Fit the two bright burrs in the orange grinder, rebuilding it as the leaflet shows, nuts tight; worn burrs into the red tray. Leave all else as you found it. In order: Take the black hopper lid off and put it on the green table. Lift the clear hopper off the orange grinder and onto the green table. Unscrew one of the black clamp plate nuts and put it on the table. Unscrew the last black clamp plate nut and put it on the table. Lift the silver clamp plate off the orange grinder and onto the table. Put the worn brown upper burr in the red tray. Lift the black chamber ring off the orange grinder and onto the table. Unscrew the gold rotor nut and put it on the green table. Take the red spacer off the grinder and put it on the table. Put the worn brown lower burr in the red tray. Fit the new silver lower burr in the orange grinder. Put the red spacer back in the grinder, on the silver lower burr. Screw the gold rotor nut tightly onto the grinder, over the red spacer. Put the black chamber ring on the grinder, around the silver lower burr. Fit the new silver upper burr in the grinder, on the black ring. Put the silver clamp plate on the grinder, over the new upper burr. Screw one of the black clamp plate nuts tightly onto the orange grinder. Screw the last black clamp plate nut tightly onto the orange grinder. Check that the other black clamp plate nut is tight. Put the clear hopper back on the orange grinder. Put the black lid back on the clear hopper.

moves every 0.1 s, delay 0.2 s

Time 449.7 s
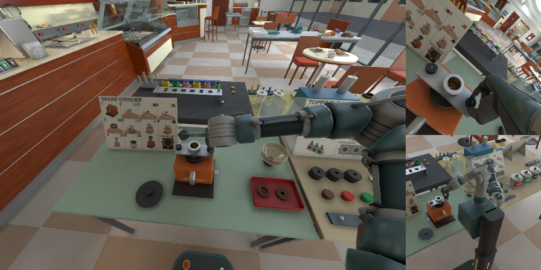C546 R509608337499600500499500600008t509531623i515563624m507544565r490541557l479541552e589538297 E506546

Rt512531487r499501499l500501499
hold
R500499499500502500500
R500499499500512500500e491496505
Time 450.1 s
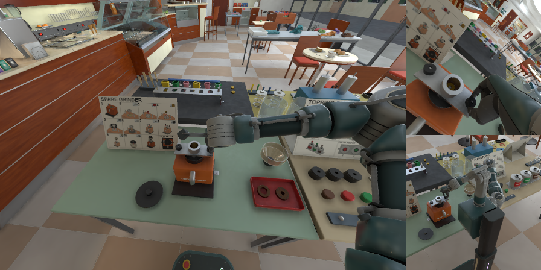C546 R509608337500600500500500600009t511530624i515563624m507545563r490542556l478542551e589538297 E506546

R500499499500522499500
R499499499500527499500
R499499499500526499500
R500499499500525499500t512532486i505472488r500501500
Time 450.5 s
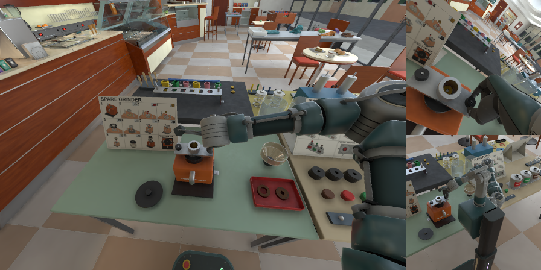C546 R509607337500600500524500597009t511530624i515563624m507545563r490542556l478542551e583537300 E506546

R500499499500524499500e479500510
R499499499500521499500
R499499499500515500500
R499499499499508500500t515532486
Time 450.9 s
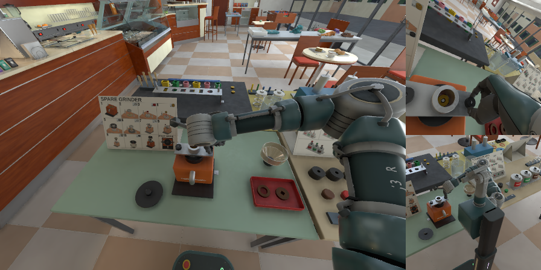C546 R509607337500600500554500584008t509531623i518562625m507545563r490542556l478542551e575538304 E506546

hold
R499499499500501500500t517532486
hold
hold
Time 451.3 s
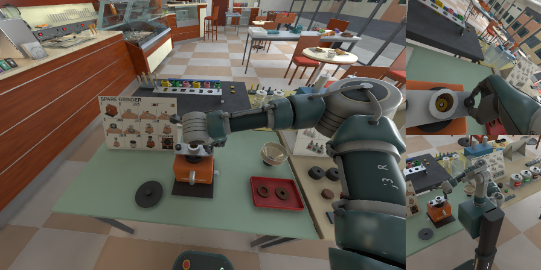C546 R510608337500600500560500580007t512531624i517562625m507545563r490543556l478542551e573538305 E506546

R496499501500512500500
R496499501500523500500e480494506
R495499501500527500500t514532485i503475488e473486506
R496499502501526499500e474481504
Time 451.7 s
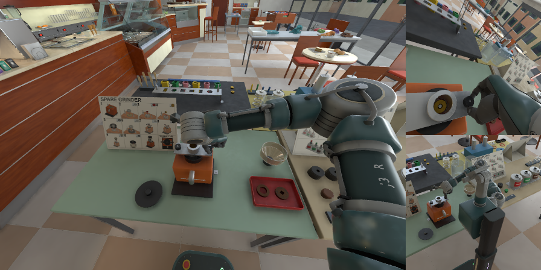C546 R510608337500600499571501570007t511531623i518561624m507545563r490543556l478542551e569538307 E506546

R496499501501525500500t519531486e479488503
R497499501501525500500
R496498504501521501500t509527488i505474488
R496498506501515500500
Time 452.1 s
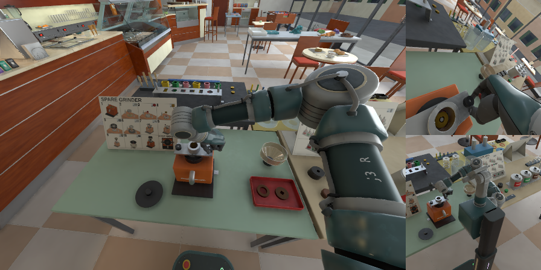C545 R510608337501600500591500541003t511534622i516560624m507545563r490543556l478542551e560534309 E506546

R496498506501508501500
hold
hold
R499500500500500500500
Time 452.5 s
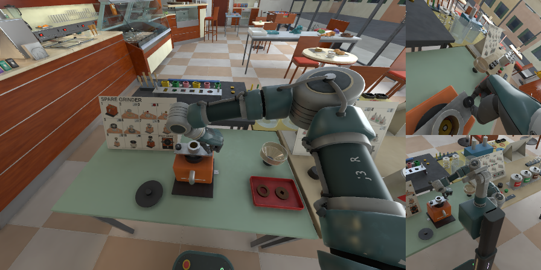C545 R510608337500600499596500528001t506536621i516559623m507545563r490543556l478542551e559535309 E506546

hold
Rt514526489i505473487
R497499501
R499500499500500500500
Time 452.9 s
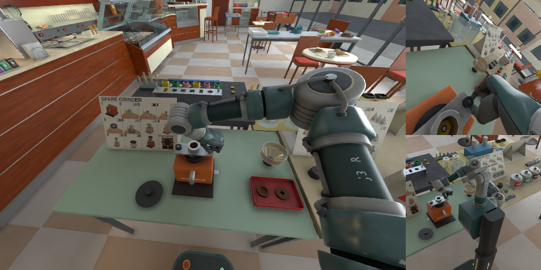C546 R510608336501600499596499527000t506537621i516558623m507545563r490543556l478542551e559535309 E506546

Rt511526489
Rt508515493i504476488
Rt507510495
Ri504479489
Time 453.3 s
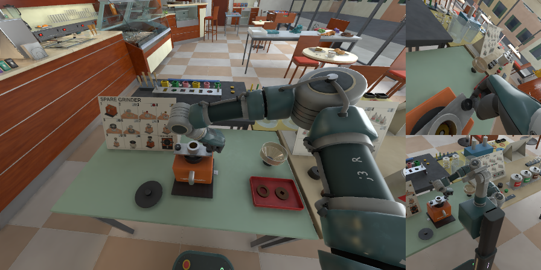C546 R511608336502600499596499527000t511554616i518552622m507545563r490543556l478542551e559535308 E506546

Rt506509494i505479489
R493499499t506506495i505482491
R491498502501497502500t505491502i503496499m500498503r500499503l500500501
R490497503501496502500t504473506i501515504m500499508r500499504l501498506
R491498503t502466507i500522505m500499507r500498508l501498507
R491499503500493501500t503462508i499522503m500500505l501498506
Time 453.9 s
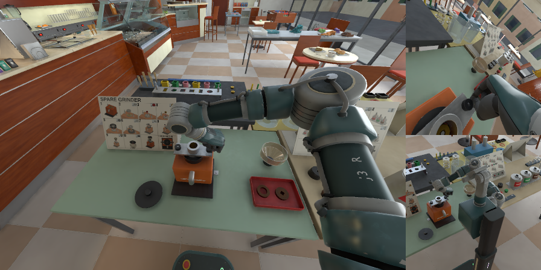C546 R511608336501600499596499528000t509552614i517555624m507544564r490542557l478542552e559535308 E506546

R493504501500484501500t506462509i498511501m500500505r500499505l500499504
R495506499499471500500t510463507i499502499
R500506499500457500500t508481504i499498499r500500502e526494491
R501499498500447501500t502503501e538488485
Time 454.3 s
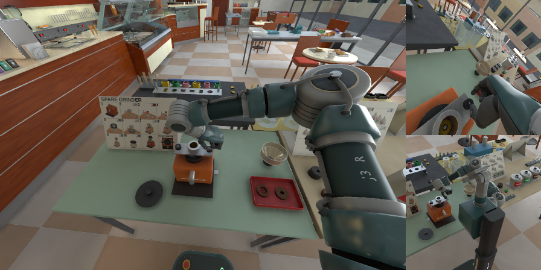C546 R509607338500600500591500542026t512519622i516576627m507543572r490540565l479539559e562534308 E506546

R501499497500442501500t498512500i500499499
R499500498500441501500t497511500i500499499e549496477
R496499499500441501500t498507500i501496499
R496499498500442501500i500495499e547503472
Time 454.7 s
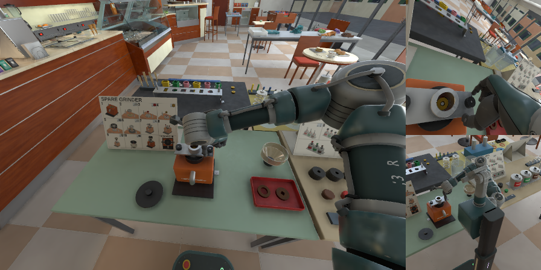C546 R510608337500600500538500592029t516516624i515576626m507544574r490540566l478539560e578531301 E506546

R498500498500443501500t500502501i499495499e540503473
R499500498499447501500i500494499e528494477
R499500497499456502500i501492499
R497499497499464502500t501507499i503487498r500500499l500500499e509494490
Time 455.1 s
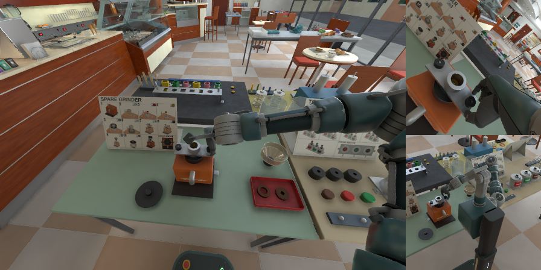C546 R509608337501600500460501592025t515521624i513578626m507544574r490540566l478539560e593530290 E506546

R496499495499467502500t501519495i504474495m500500497r500500497l501500498
R495499494499468501500t503530490i507462490l501500497
R494499491499473502500t503526490i507460488m500500497r500500497
R493499487499483501500t502518493m500500497r500500497l501501497
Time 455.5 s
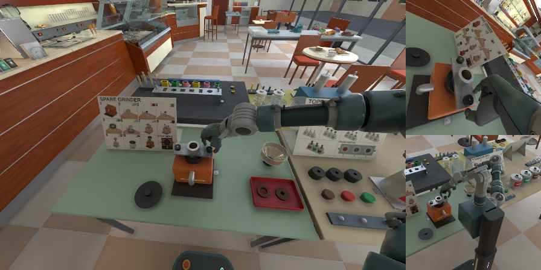C546 R510607338501600501421501561015t516532622i513580626m507544573r490540564l479539559e596529286 E506546

Rt501477506i502495500m500500502r500500502l500500502
Rt501466509i502496500m500499503r500500502l500500502
Rt500460509i502496499l500500503
Rt506463506i500502500m499500502r500500502
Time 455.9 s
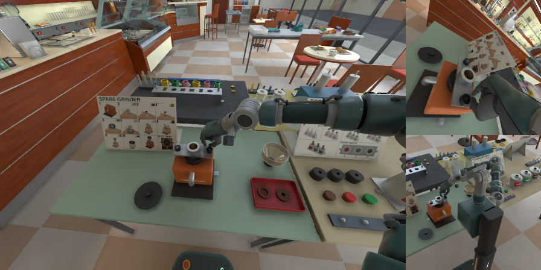C546 R509607338500600502412499547000t512547617i515571625m507543571r490540563l479539557e597531285 E506546

Rt503490501l500500501
Rt500507499
Rt500513499
hold
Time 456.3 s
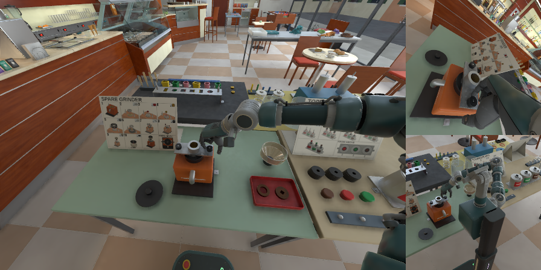C546 R509607338500600500411500545034t515509625i516572625m506543574r490540566l479539559e597533289 E506546

Ri499501500
Rt500502500
hold
Rt500502500i500497500
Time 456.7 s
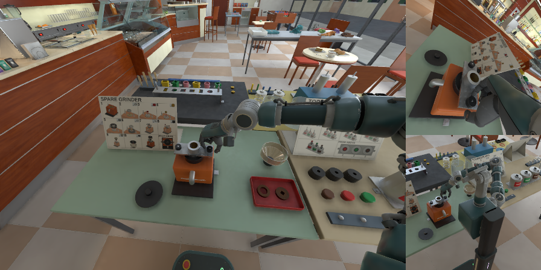C546 R509608337500600500411500545022t515521624i515572625m506543574r490540566l479539560e597533288 E506546

R498500500t500507500i500492500
Rt500512500i500488500
Rt500512500
R499500499t501507498i501492498r500500499l500500499
Rt502518493i503481492m500500497r500500497l500500498
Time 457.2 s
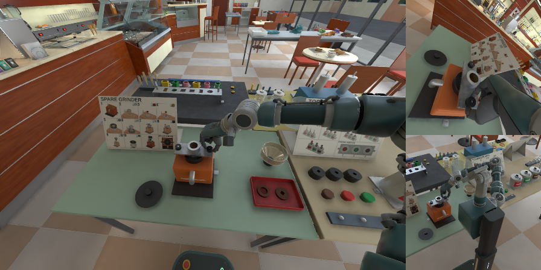C546 R509607338500600500411500545011t515528625i515565626m506543574r490540566l479539560e597533288 E506546

Rt504529487i506470486l501500497
R499500499500500500500t503530487i506469486r500500497
Rt503531487i506469486m500500497r500500497l501501497
R499499499m500500497
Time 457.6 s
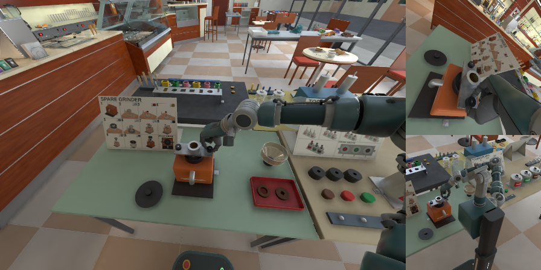C546 R509608338500600500411500545008t516530624i515564625m506543571r490540563l479539557e597533288 E506546

R499499499500502500500m500500497r500500497l500500498
R499499499500512499500m500500497r500501497l500500498e495484499
R499500499500522499500
R499500499500526499500m500500497r500501498l500501498
